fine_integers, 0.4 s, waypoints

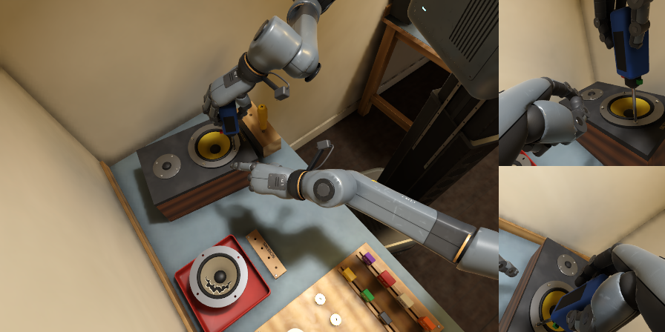R 561 -61 338, 3 -8 -100, 100 -7 4, 34, tips 17 27 123, 26 76 124, 6 79 125, -15 77 121. L 531 55 239, 15 -52 -84, -93 21 -30, 0, tips 35 -78 94, 30 -110 121, 6 -40 65, -13 -38 59. Base. Camera 583 409 928, -5 -48 -87, -97 25 -9
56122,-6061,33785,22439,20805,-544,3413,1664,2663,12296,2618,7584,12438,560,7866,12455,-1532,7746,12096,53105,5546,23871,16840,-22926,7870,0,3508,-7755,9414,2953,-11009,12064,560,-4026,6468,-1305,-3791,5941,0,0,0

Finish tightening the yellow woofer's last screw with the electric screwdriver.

56094,-6211,32574,22474,20827,-690,1881,1922,5579,11217,2516,5955,12128,560,6843,12192,-1434,7268,11988,53212,5515,23795,16841,-22917,7855,0,3504,-7750,9410,2922,-11076,12011,560,-4027,6459,-1279,-3795,5932,-1,0,0
